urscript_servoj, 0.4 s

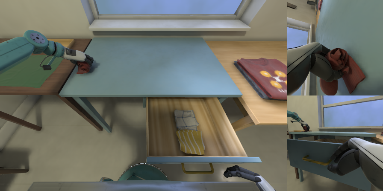R joints -47 4 47 112 124 -77 -63, 168 -319 719, 25 74 -62, 93 0 38, 15, tips 15 32 124, 21 62 125, 4 62 125. L joints 96 49 -86 58 119 -51 -91, 708 347 826, 46 10 -88, -21 98 0, 26, tips 16 -28 123, 21 -67 125, 4 -71 125. Torso joints 168. Base. Head 0 54. Camera 204 0 1209, 58 0 -81, 0 -100 0
servoj([-0.8239, 0.0745, 0.8212, 1.9633, 2.1669, -1.3431, -1.0973]) # right
rq_move(216) # right
set_thumb([0.015, 0.032, 0.124]) # right
set_index([0.021, 0.062, 0.125]) # right
set_middle([0.004, 0.062, 0.125]) # right
servoj([1.6825, 0.8503, -1.4990, 1.0133, 2.0794, -0.8901, -1.5945]) # left
rq_move(185) # left
set_thumb([0.016, -0.028, 0.123]) # left
set_index([0.021, -0.067, 0.125]) # left
set_middle([0.004, -0.071, 0.125]) # left
set_torso([0.168])
set_base([0.000, 0.000, 0.0000])
set_head([-0.0007, 0.9487])

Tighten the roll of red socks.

set_thumb([0.015, 0.031, 0.124]) # right
set_middle([0.004, 0.062, 0.126]) # right
servoj([1.7966, 0.8600, -1.5113, 1.0884, 2.0306, -1.0019, -1.3790]) # left
rq_move(183) # left
set_thumb([0.016, -0.026, 0.123]) # left
set_middle([0.004, -0.069, 0.124]) # left
set_head([0.0015, 0.9478])
